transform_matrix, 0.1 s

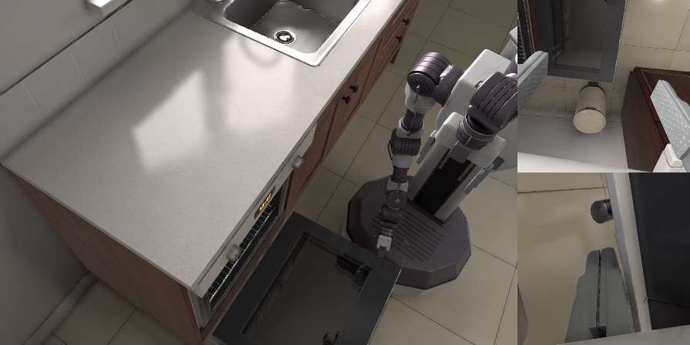R 313 0 268, 75 38 -54, 56 8 83, 0. L 446 -19 1090, 0 0 -100, 0 100 0, 104. Camera 1112 -23 1823, -44 -33 -83, -65 76 5
right matrix: -0.356 0.557 0.750 0.313 0.923 0.082 0.377 0.000 0.149 0.826 -0.543 0.268; gripper: 0.000
left matrix: -1.000 -0.001 -0.004 0.446 -0.001 1.000 0.002 -0.019 0.004 0.002 -1.000 1.090; gripper: 0.104

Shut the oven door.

right matrix: -0.364 0.506 0.782 0.319 0.922 0.076 0.381 0.000 0.134 0.859 -0.494 0.317
left matrix: -1.000 -0.001 -0.003 0.445 -0.001 1.000 0.002 -0.019 0.003 0.002 -1.000 1.091
